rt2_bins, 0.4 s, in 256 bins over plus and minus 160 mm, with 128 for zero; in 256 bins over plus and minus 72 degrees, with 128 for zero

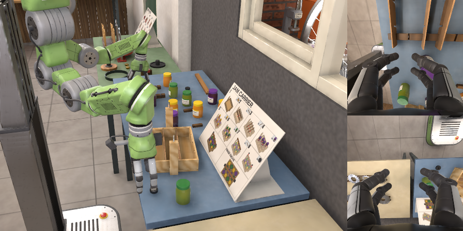R 296 -569 240, 0 0 -100, 0 100 0, 66, tips 18 -41 147, 18 41 147, -18 41 147, -18 -41 147. L 402 354 107, -15 -1 -99, 99 -2 -15, 27, tips 19 21 147, 18 -21 146, -18 -21 147, -18 22 147. Base. Camera 209 -1306 841, 20 85 -48, 97 -23 -1

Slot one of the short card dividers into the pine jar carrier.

0 128 128 128 128 128 128 122 128 128 128 128 128 128 128 128 128 128 128 128 100 193 118 129 130 130 201 128 128 128 128 128 128 128 128 128 128 128 128 128 128 128
